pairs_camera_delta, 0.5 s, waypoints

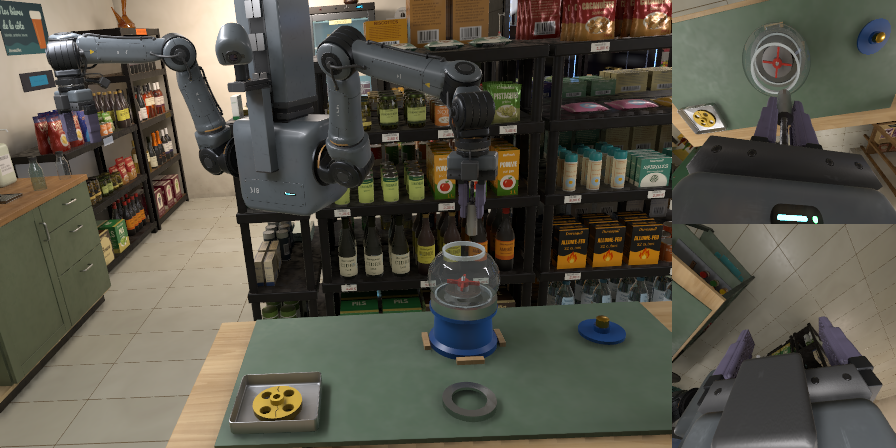R -672 -231 1395, 7 94 34, -85 -12 51, 94. L 285 -27 1097, 8 94 33, 92 6 -38, 21. Base. Camera 716, -7 -94 -34

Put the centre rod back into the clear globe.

R: position x=+0 y=+0 z=+0 | L: position x=-4 y=+62 z=+55 rotation rx=-0.2 ry=-8.2 rz=-2.7 grip=-11 | base forward=+0 left=+0 turn_left=+0.0
